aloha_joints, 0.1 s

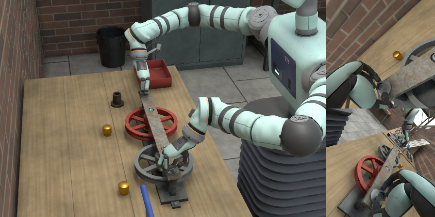R joints 65 67 -52 92 135 -80 -32, 516 -221 100, 0 -1 -100, 7 100 -1, 16, tips 14 20 90, 14 60 91, 6 37 62. L joints 85 72 -82 121 77 -87 118, 516 225 100, -1 -1 -100, -97 -25 1, 16, tips 14 -20 90, 14 -59 91, 6 -37 62. Torso joints 215. Base. Camera 767 1246 970, -18 -83 -53, -98 21 0
[1.492, 1.260, -1.423, 2.107, 1.336, -1.526, 2.054, 0.19, 0.014, -0.020, 0.090, 0.014, -0.059, 0.091, 0.006, -0.037, 0.062, 1.135, 1.172, -0.909, 1.597, 2.354, -1.399, -0.563, 0.20, 0.014, 0.020, 0.090, 0.014, 0.060, 0.091, 0.006, 0.037, 0.062, 0.215, 0.000, 0.000, 0.000]

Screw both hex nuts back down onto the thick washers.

[1.612, 1.107, -1.522, 2.014, 1.625, -1.926, 2.687, 0.19, 0.014, -0.019, 0.090, 0.014, -0.059, 0.091, 0.006, -0.037, 0.062, 1.232, 1.027, -0.942, 1.367, 2.617, -1.832, -0.858, 0.20, 0.014, 0.020, 0.090, 0.014, 0.060, 0.091, 0.006, 0.037, 0.061, 0.216, 0.000, 0.000, 0.000]
